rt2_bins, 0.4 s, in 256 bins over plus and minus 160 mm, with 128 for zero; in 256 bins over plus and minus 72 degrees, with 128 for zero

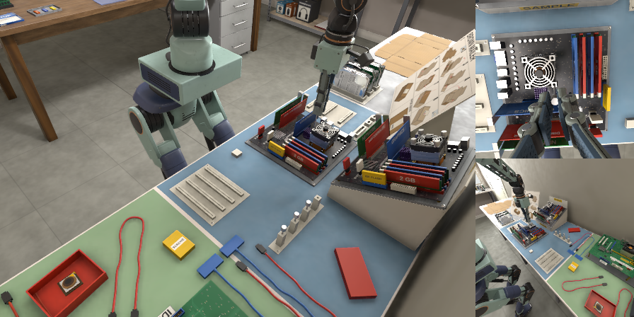R 455 86 151, 1 0 -100, 20 -98 1, 10. Base. Camera 771 -612 630, -47 55 -69, 73 68 5

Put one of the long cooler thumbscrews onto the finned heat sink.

0 129 129 121 128 128 128 255 128 128 128
